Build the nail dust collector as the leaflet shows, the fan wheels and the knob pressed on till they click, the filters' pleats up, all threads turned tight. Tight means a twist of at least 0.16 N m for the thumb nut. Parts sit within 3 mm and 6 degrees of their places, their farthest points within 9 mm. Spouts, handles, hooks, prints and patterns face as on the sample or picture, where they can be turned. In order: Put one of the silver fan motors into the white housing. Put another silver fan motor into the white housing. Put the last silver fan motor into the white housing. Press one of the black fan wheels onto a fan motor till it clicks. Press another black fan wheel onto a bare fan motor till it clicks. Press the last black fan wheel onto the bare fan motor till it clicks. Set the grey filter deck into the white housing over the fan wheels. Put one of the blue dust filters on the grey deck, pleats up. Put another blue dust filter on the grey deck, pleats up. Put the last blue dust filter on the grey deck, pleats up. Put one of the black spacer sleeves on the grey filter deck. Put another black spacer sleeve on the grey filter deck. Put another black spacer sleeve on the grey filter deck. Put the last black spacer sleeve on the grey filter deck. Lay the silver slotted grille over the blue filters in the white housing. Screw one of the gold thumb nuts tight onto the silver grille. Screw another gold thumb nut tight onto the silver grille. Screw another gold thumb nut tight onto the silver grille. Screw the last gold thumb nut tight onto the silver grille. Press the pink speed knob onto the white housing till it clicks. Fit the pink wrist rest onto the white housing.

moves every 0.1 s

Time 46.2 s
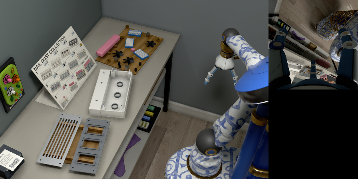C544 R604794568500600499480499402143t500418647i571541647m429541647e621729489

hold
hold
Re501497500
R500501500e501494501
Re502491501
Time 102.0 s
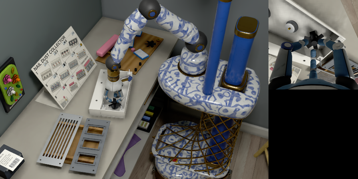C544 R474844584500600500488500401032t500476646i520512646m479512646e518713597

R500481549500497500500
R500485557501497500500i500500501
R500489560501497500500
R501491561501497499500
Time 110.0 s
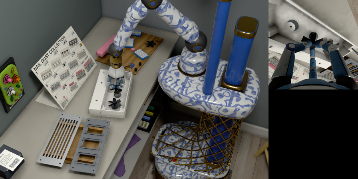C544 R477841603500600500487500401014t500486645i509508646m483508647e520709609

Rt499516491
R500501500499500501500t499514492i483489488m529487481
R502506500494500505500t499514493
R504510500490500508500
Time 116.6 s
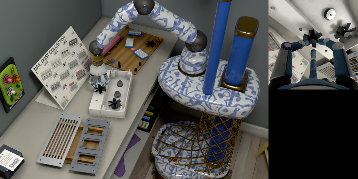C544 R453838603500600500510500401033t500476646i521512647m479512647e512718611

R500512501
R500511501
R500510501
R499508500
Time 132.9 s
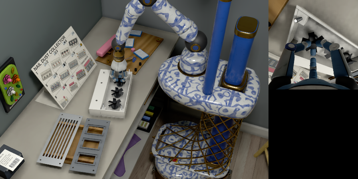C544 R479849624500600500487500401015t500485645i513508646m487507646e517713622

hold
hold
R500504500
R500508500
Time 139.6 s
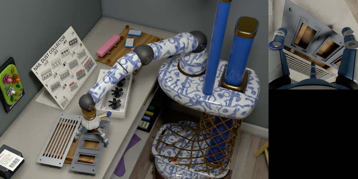C544 R450849527503599510484510402143t500416646i576544644m424544644e510754564

R500508500
R500506500
R500503500
R500502500
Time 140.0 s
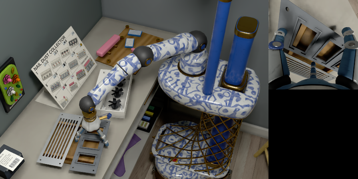C544 R451851527503599510484510402143t500416646i576544644m424544644e510756564

hold
hold
hold
Ri494496502m506496502
Ri490494503m510494503
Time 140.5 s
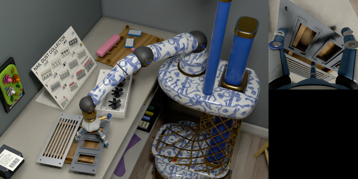C544 R450852527503599510484510402143t500416646i575543644m425543644e510756564

Ri490494503m510494503
Ri490494502m510494502
Ri486494503m514493503
Ri484494504m518493504
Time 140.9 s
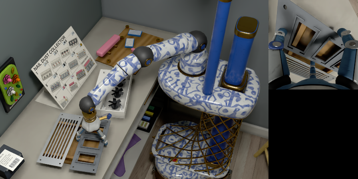C544 R450852527503599510484510402143t500417646i569537646m431536646e510756564

Rm524493505
Rm524495504
Rm523496504
Ri482496504m521498503
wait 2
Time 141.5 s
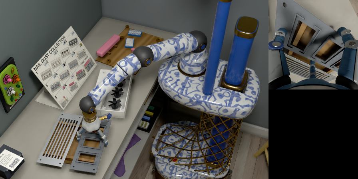C544 R450852527503599510484510402143t500417646i571536646m434535647e510756564

R500492500
R501483501
R502469505
R505458511
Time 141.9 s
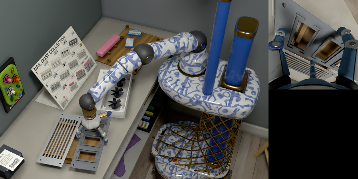C544 R451845528503599510484510402143t500417646i571535646m434535647e511750565

R511457523
R518464536e517444518
R522476545500499500500
R524486550
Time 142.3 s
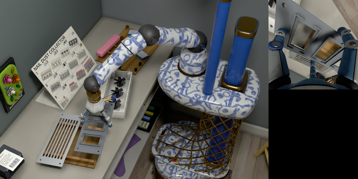C544 R456832538502600510484510402143t500416646i571535646m434535647e517728572

R525493552
R525497553500499499500
R525499553
R525500552
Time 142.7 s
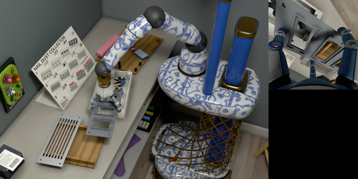C544 R467830563502600510486510402143t500416646i571535646m434535647e523714583

R525500552
R525500552500499499500
R525499552
R525499551
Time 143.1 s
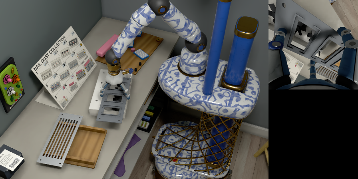C544 R477830585502600509486510401143t500416646i571535646m434535647e528706594

R525501550e511487520
R524502549
R521503543500499500500
R517504536
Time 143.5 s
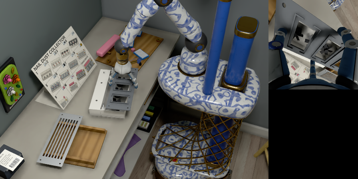C544 R486831603502600509487510401143t500416646i571535646m434535647e532701603

R512506526
R508507517
R504505508
hold
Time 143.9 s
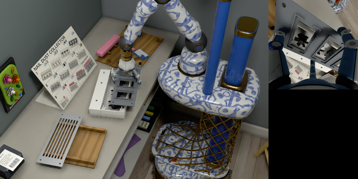C544 R491834613502600509487510401143t500416646i571535646m434535647e531701607

hold
hold
hold
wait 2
R491499502
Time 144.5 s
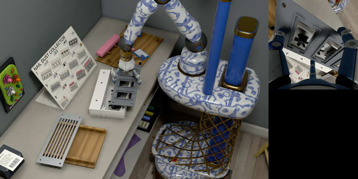C544 R490834613502600510487510401143t500416646i571535646m434535647e531701606

R480500503499500500500
R473501504498500501500
R473502504
R479504503
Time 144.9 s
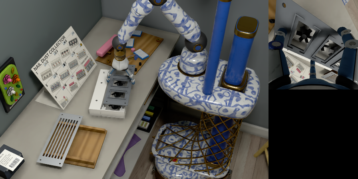C544 R482835614501600508487509401143t500416646i571535646m434535647e526705608

R486505502
R494505501
R499503501
R500502500
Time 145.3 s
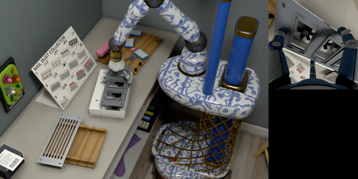C544 R477837615501600508487508401143t500416646i571535646m434535647e523707609

R500502500
R500502500
R501502500
R501502500
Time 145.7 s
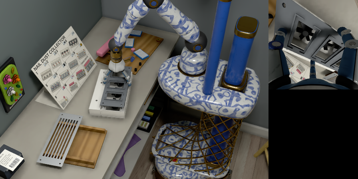C544 R477839615501600508487508401143t500416646i571535646m434536647e522708609

R500502500
R500502500
R500502500
R501501500
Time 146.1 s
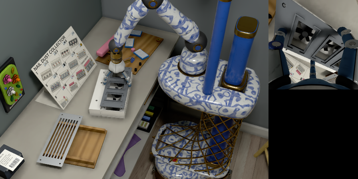C544 R477840615501600508487508401143t500416646i571535646m434536647e521709609

hold
R500499500
hold
R500500500
R500503500
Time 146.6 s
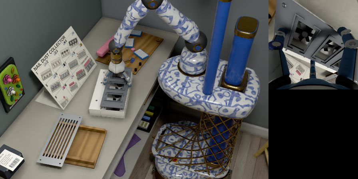C544 R477841615501600508487508401143t500416646i571535646m434536647e521709609

R501507500
R500508500
R500507500
R501505500499500501500
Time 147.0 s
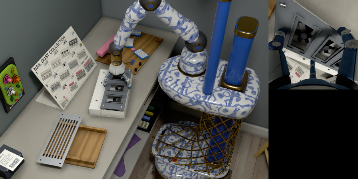C544 R477844615501600508487508401143t500416646i571535646m434536647e518711608

R501504500499500502500
R501503500500500502500
R500502499500500502500
hold
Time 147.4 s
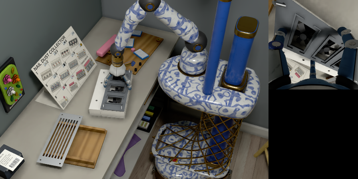C544 R477846615498600508487508401143t500416646i571535646m434536647e518712608

hold
hold
Rt500485492i512507494m494504499
Rt500476485i516510491
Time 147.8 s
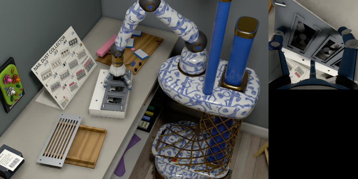C544 R477846615498600508487508401143t500409642i575537644m433537647e518712608

Rt500480487i519512489m494503499
R501500500t500494496i509507495m493504498
Rt500505503i498502502m495504498
Rt500507505i492499505
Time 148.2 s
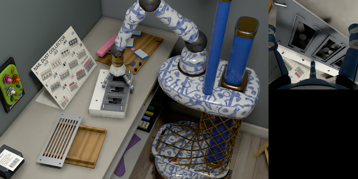C544 R477846615498600508487508401143t500399636i586546638m425542645e518712608

Rt500506504i492499505
Rm500501500
Ri497500502
hold
hold
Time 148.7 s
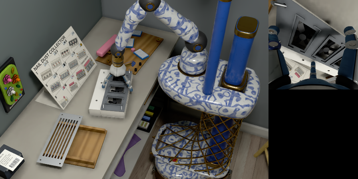C544 R477846615498600508487508401143t500403639i580546642m425543645e518712608

R500490501t500521508i486492504m509495502
R501481503t500526508i482490504m514492502
R509478514t500523506i484491503m513493501
R518482528i488493501m511494500
